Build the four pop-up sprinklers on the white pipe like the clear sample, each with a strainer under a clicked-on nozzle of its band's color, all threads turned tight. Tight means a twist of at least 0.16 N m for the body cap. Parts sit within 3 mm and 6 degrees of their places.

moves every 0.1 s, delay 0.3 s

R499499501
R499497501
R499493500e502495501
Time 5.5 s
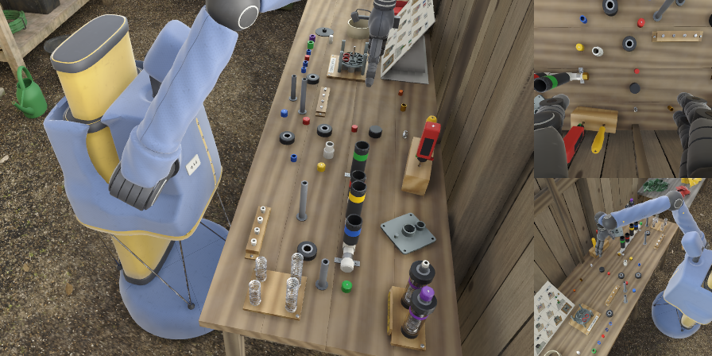C544 R579681556499600500527500596152t500408677i515590678m485590678e479607498

R499486500e502487499
R499480500e503481499
R499475501e501479503
R499471501e498478507
R499474501e499479505
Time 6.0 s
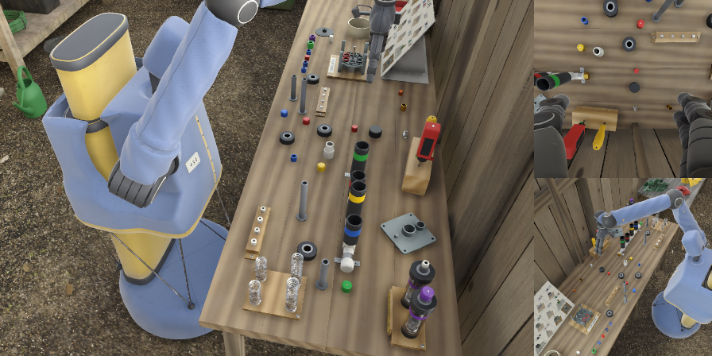C544 R579675556499600500527500596152t500408677i515590678m485590678e479602498

R498478501e502481501
R499479500e503481501
R499478500e502481501
R499479501e502481500
R499479501e503481500
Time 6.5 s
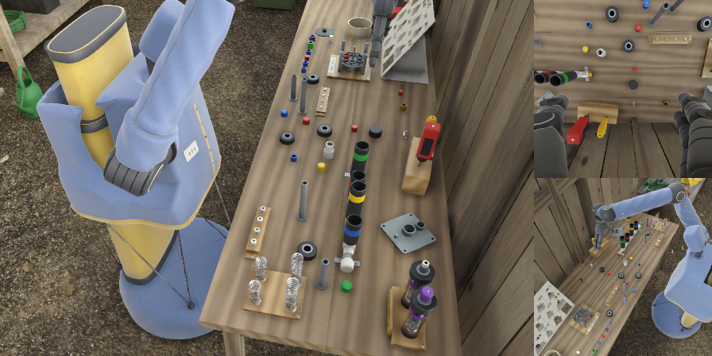C544 R579663556499600500527500596152t500408677i515590678m485590678e478590500

R499478501e502480501
R499479501e502480500
R498479501e503481500
R499479500e503481500
R499478500e502480501
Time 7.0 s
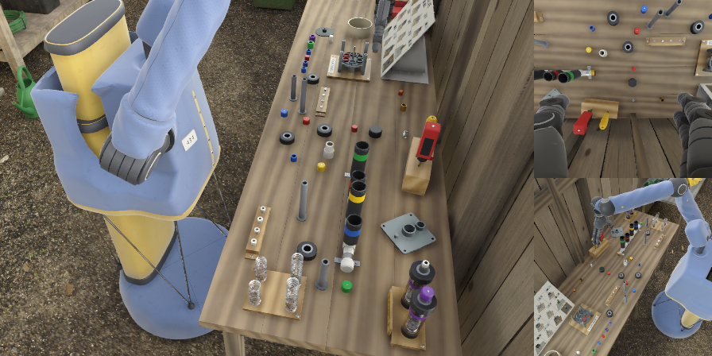C544 R580651556499600500527500596152t500408677i515590678m485590678e478579500

R499480501e503481498
R498486501e506483495
R499493500e505491496
hold
hold
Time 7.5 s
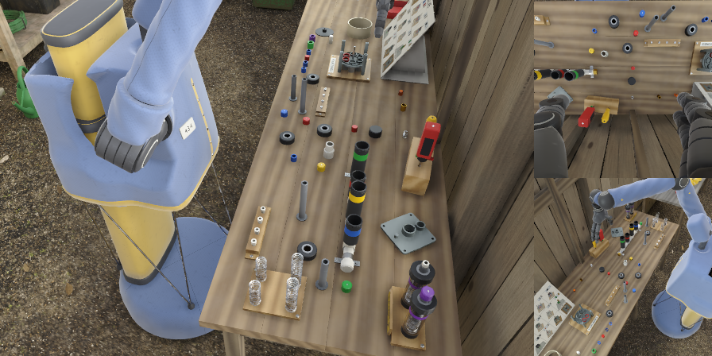C544 R579641556499600500527500596152t500408677i515590678m485590678e479568498

hold
hold
hold
R499499501
hold
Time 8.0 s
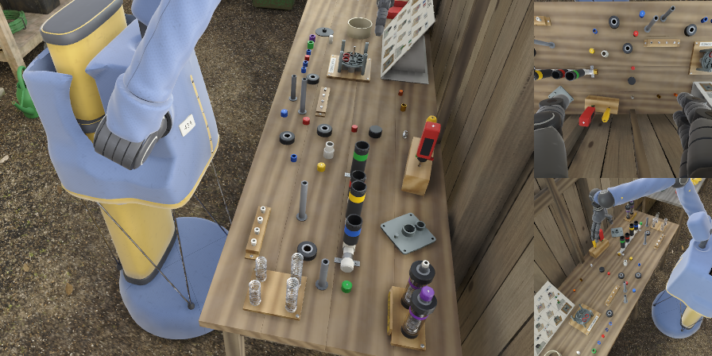C544 R580641556499600500527500596152t500408677i515590678m485590678e479568498

Re504499498
hold
Re506497495
hold
Re508495492
R499500500e509494491
Re509493490
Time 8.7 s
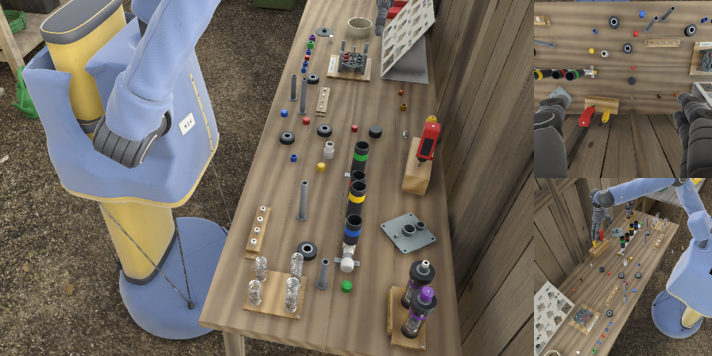C544 R580641556499600500527500596152t500408677i515590678m485590678e480566496

Re509494491
Re509493491
Re510492490
Re511492490
Re511491489
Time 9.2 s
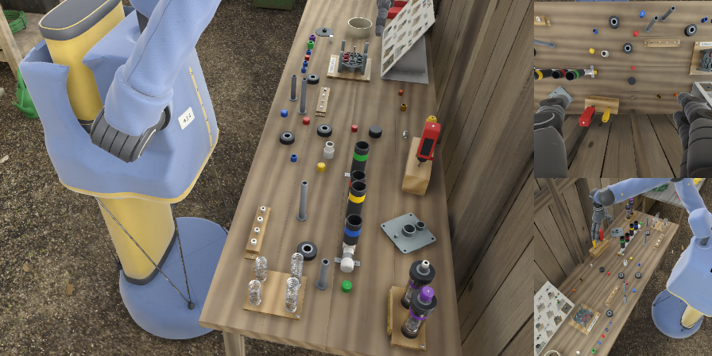C544 R580641556499600500527500596152t500408677i515590678m485590678e484562491

Re512491489
Re512491489
Re512490490
Re512490489
R499499501e513489489
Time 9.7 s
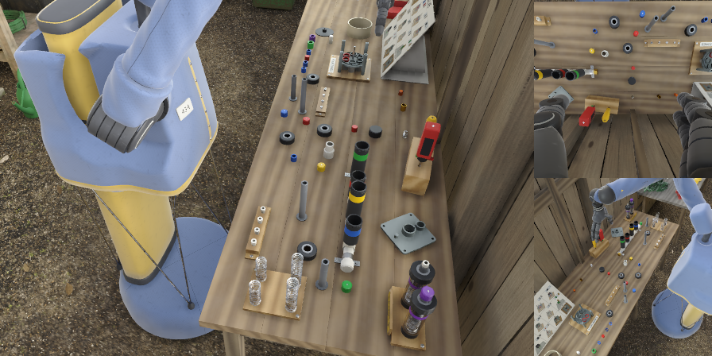C544 R580641556499600500527500596152t500408677i515590678m485590678e489556485

Re513489490
Re513489490
Re513489491
Re513489491
Re513489491
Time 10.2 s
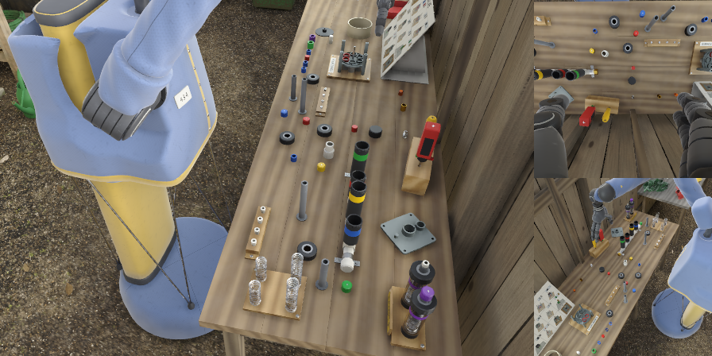C544 R579641556499600500527500596152t500408677i515590678m485590678e495550480

R499499501e513489492
Re513490492
Re512490493
Re512490494
Re512490494
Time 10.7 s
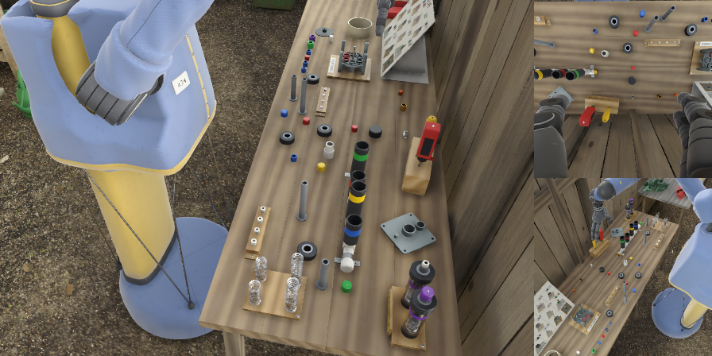C544 R579641556499600500527500596152t500408677i515590678m485590678e501543475

Re512490494
Re512490495
Re511490495
R499499501e511490496
Re511491496
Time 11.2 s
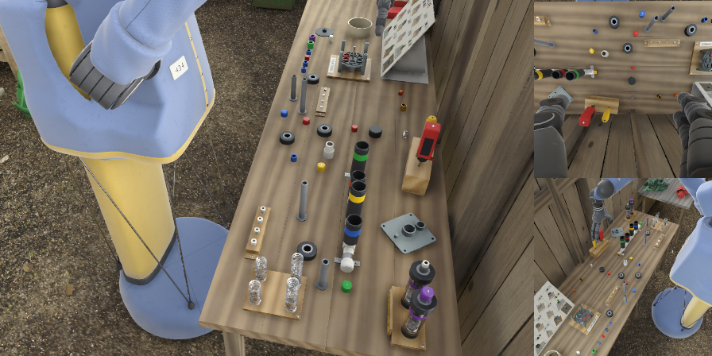C544 R579642556499600500527500596152t500408677i515590678m485590678e506537472

Re511491496
Re511491496
Re511491497
Re510491498
Re510491498
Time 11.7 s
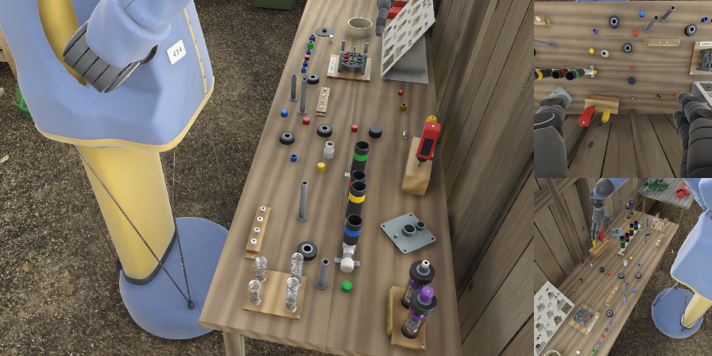C544 R579642556499600500527500596152t500408677i515590678m485590678e511531470

R499499501e510491498
Re510491498
Re510492498
Re510492498
Re510492499
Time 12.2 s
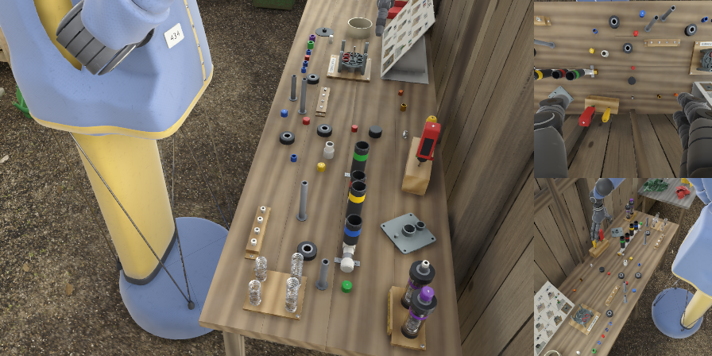C544 R579642556499600500527501596152t500408677i515590678m485590678e516525469

Re510491499
Re510491499
Re509491499
Re508493500
Re507495500
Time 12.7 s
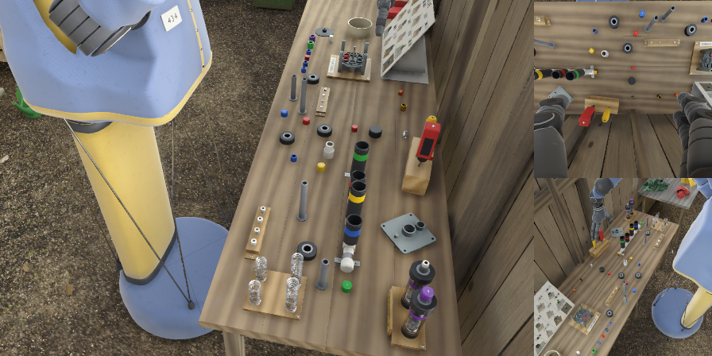C544 R579641556499600500527501596152t500408677i515590678m485590678e520519468

R499498501e507496500
Re506496500
Re506496500
Re506497500
Re505497500
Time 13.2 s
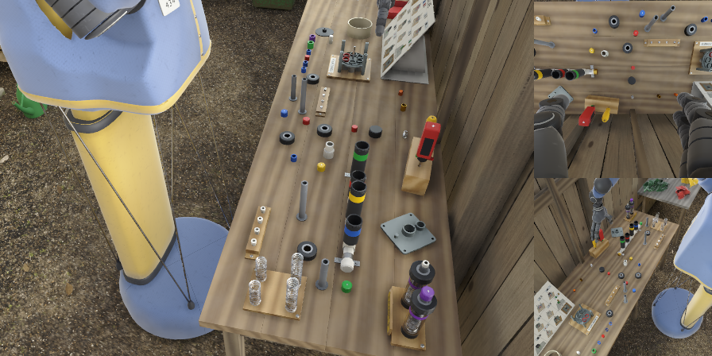C544 R579641556499600500527500596152t500408677i515590678m485590678e524515468

Re504498500
Re504498500
hold
Re503500500
hold
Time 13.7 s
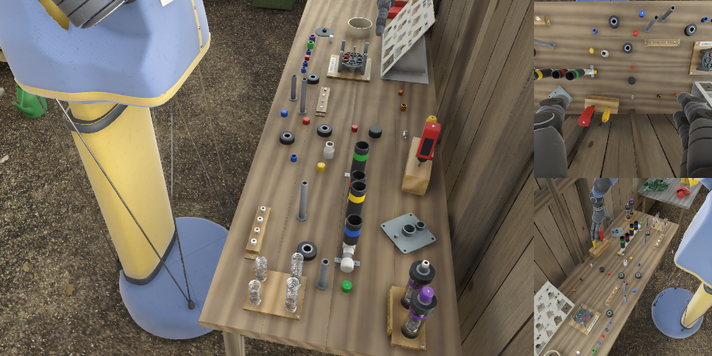C544 R579641556499600500527500596152t500408677i515590678m485590678e526513468

R500498501
hold
hold
hold
B498502501
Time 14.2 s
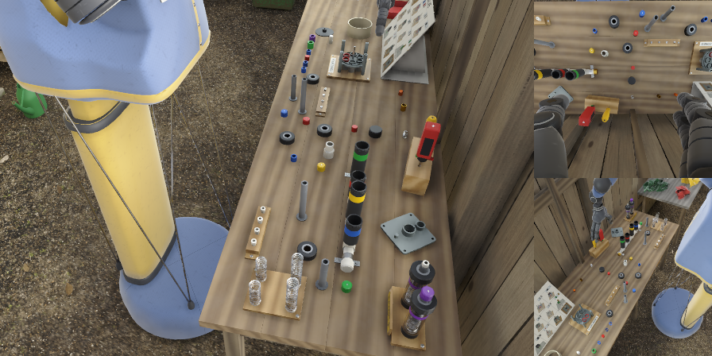C544 R580641556499600500527500596152t500408677i515590678m485590678e526512468

B494508502
B487517504
B480527507
R497498507 B474535509
B469542510
B465547512
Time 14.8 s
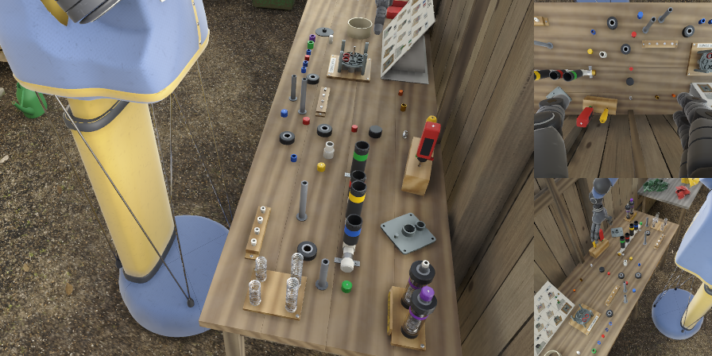C544 R577641562499600500526500597152t500408677i515590678m485590678e524512478

B461550513
B460552514
B459554514
B461552513
B462549513
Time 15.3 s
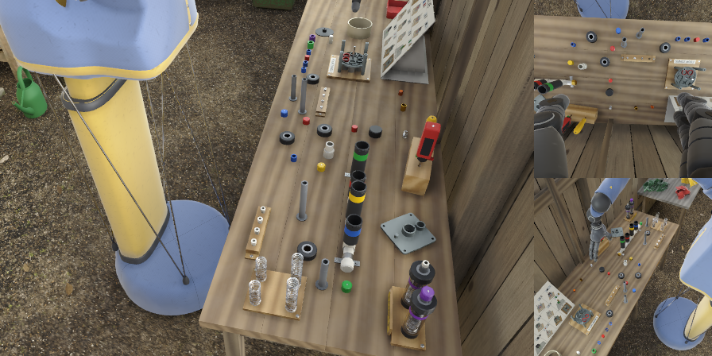C544 R564641599499600500522500598152t500408677i515590678m485590678e514512512

B466544512
B471538510
B477531508
B483522506
B490513503
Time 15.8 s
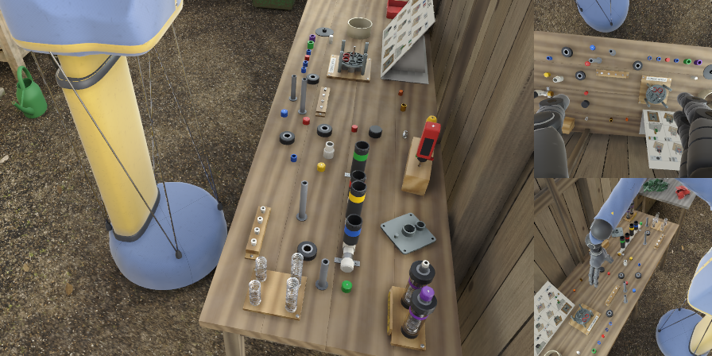C544 R549641637499600499517501599152t500408677i515590678m485590678e504512546

hold
hold
hold
hold
hold
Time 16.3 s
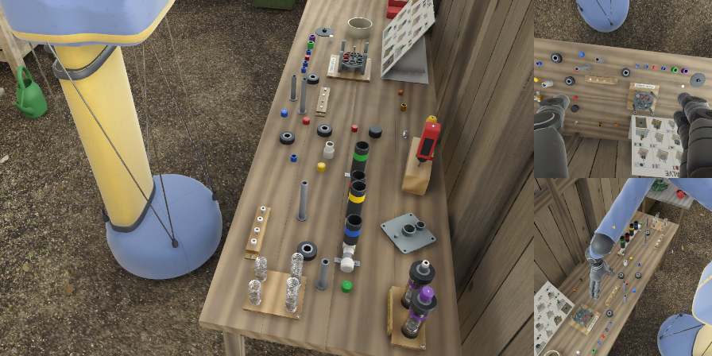C544 R544641648499600499516501599152t500408677i515590678m485590678e501512554

hold
hold
hold
hold
R496510496500494500500t500506500i500494500m500494500
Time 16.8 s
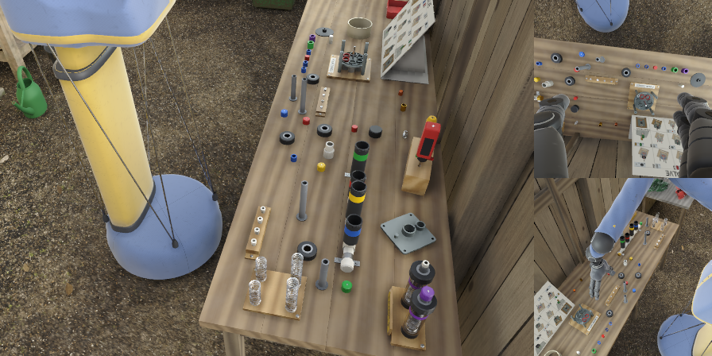C544 R544641648499600500515500599152t500408677i515590678m485590678e501512554

R493522492500487500500t500512500i500488500m500488500
R491536488500480500500t500511500i500489500m500489500
R489544485500475500500t500510499i500490499m500490499e509514495
R488548483501474499500t500507499i500489499m500489499e509515495
R487549483501473499500t500506500i500489500m500489500e510518493
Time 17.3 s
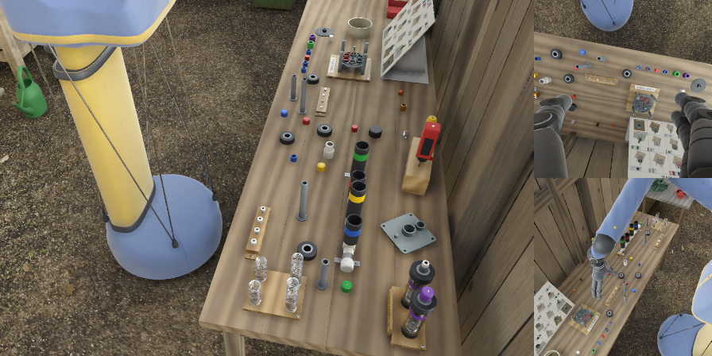C544 R542648645499600500503500600141t500417677i515581679m485581679e503516553

R487550482501473500500t500506500i500488500m500488500e511521494
R488548483501473500500t500507500i500487500m500487500e511521496
R488548483501473500500t500508500i500488500m500488500e511522497
R488548483501473501500t500508500i500488500m500488500e511523499
R488549483501473501500t500508500i500488500m500488500e515533492
